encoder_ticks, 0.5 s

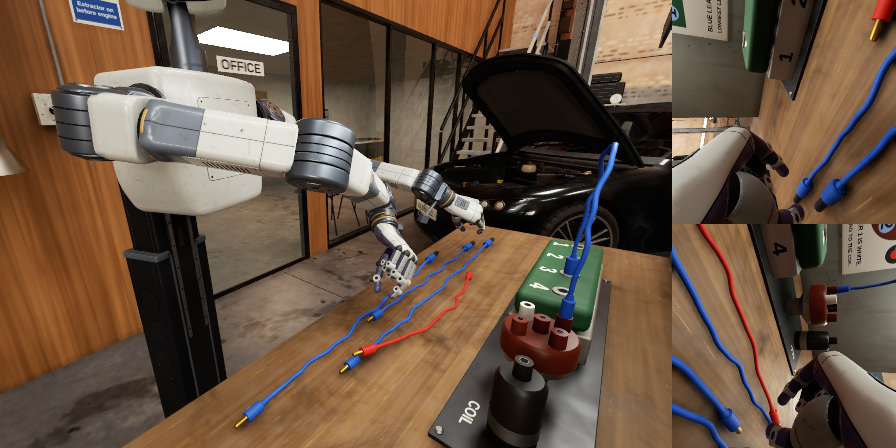R joints 81 -14 -115 73 64 -115 98, 466 15 872, -25 -62 -74, 92 -39 2, 11, tips 15 28 124, 15 65 126, 6 43 74, -10 40 66, -21 39 60. L joints 42 57 -53 89 16 -53 14, 644 464 876, 21 63 -75, -95 30 -2, 20, tips 15 -23 124, 15 -71 125, 7 -44 74, -10 -40 65, -22 -39 60. Torso joints 715. Base. Camera 582 -568 1202, -34 89 -30, 94 35 -3
2969,1890,743,2878,2777,736,3160,11,15,28,124,15,65,126,6,43,74,-10,40,66,-21,39,60,2524,2694,1439,3058,2234,1441,2202,20,15,-23,124,15,-71,125,7,-44,74,-10,-40,65,-22,-39,60,715,0,0,2048

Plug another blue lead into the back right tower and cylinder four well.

2949,1860,716,2844,2787,738,3140,11,15,29,125,15,65,126,6,43,74,-10,40,66,-21,39,60,2502,2700,1430,3048,2186,1465,2210,20,15,-23,124,15,-71,125,7,-44,74,-10,-40,65,-21,-39,60,716,0,0,2048
